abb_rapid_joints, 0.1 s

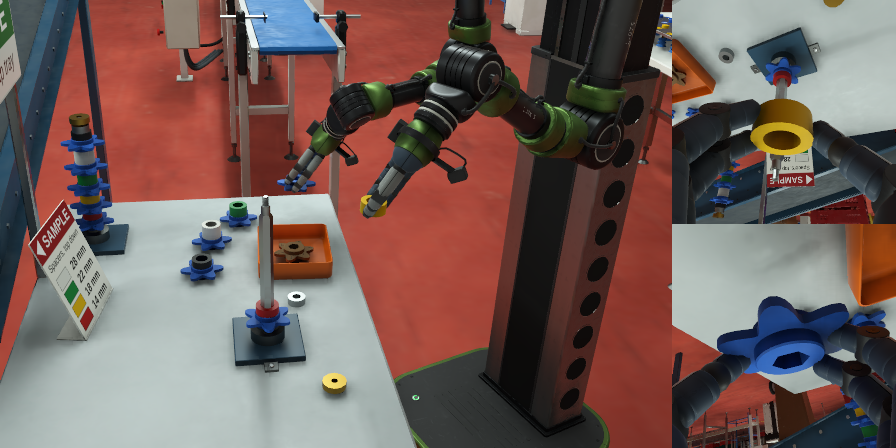R joints -10 -15 104 -45 -97 -31, 426 -286 115, 50 -26 -82, 60 79 12, 44, tips 0 -31 145, 12 36 147, -12 26 146. L joints 8 0 124 -2 -75 -136, 547 233 309, 32 -36 -87, 75 66 0, 30, tips 0 24 145, 12 -23 146, -12 -24 146. Torso joints 740. Base. Camera 1108 1103 809, -44 -77 -46, -88 48 3
T_ROB_R: MoveAbsJ [-10.2,-15.2,104.3,-44.6,-96.6,-30.6], vmax, fine, tool0;
T_ROB_R: g_MoveTo 44.5;
T_ROB_R: Set_thumb [0.0,-30.6,144.9];
T_ROB_R: Set_index [11.5,35.5,147.0];
T_ROB_R: Set_middle [-11.5,26.5,145.7];
T_ROB_L: MoveAbsJ [7.9,0.0,123.5,-2.5,-75.4,-136.4], vmax, fine, tool0;
T_ROB_L: g_MoveTo 30.0;
T_ROB_L: Set_thumb [0.0,23.8,144.6];
T_ROB_L: Set_index [11.5,-23.0,145.8];
T_ROB_L: Set_middle [-11.5,-23.7,146.3];
Set_torso [740.3];
Set_base [0.0,0.0,0.0];

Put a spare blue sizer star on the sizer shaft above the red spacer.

T_ROB_R: MoveAbsJ [-14.6,-14.1,108.4,-45.2,-95.1,-39.2], vmax, fine, tool0;
T_ROB_R: g_MoveTo 29.6;
T_ROB_R: Set_thumb [0.0,-14.5,141.1];
T_ROB_R: Set_index [11.5,16.7,143.0];
T_ROB_R: Set_middle [-11.5,17.4,143.8];
T_ROB_L: g_MoveTo 15.0;
T_ROB_L: Set_thumb [0.0,9.8,140.0];
T_ROB_L: Set_index [11.5,-11.4,142.1];
T_ROB_L: Set_middle [-11.5,-9.1,141.6];
Set_base [0.2,-0.2,0.0];
